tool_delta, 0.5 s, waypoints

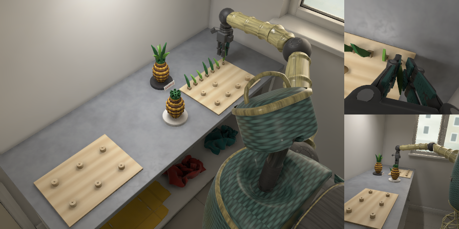R 284 1127 1542, 0 100 0, 70 0 72, 14. Base. Camera 1997, 0 73 68, 100 1 0

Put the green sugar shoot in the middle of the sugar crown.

R474320425501500500497 B500500500
